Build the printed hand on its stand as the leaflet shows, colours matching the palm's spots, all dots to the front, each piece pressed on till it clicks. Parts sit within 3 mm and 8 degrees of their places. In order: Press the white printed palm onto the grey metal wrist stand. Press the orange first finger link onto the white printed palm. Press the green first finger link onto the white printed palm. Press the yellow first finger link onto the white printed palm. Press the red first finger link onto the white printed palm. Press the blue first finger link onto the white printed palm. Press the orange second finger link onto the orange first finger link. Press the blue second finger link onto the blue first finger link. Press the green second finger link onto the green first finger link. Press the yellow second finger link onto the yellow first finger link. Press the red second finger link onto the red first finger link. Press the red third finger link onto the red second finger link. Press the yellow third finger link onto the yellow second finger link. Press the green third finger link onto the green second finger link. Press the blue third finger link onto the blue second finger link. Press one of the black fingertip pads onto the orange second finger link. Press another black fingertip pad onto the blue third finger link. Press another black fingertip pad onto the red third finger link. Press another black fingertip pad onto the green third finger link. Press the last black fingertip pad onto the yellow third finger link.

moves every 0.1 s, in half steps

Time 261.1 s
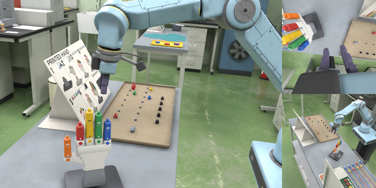C522 R481573438488599501480497598027e567512443

R511550606495518498500
R512550604495518498500
R510552604497518497500
R511552606497518497500
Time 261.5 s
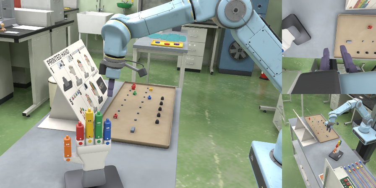C522 R483584461490599499493500600027e567513454

R511552606495518498500
R511552606494518496500
R512552604494516496500
R510552604497518497500
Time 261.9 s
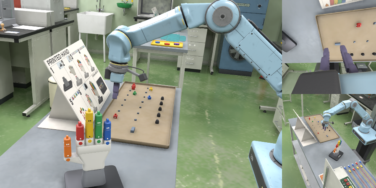C522 R486596485492600496507505600027e565518467

R511552606497518497500
R510550604497518497500
R512550608497518497500
R512546608494518496500
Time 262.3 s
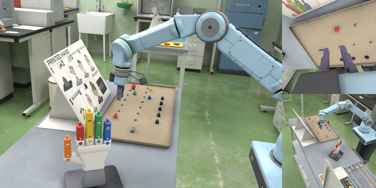C522 R488607508494600494521507598027e562528480

R511544611494518496500
R510540609497518497500
R511534606497518497500
R512526599497516497500
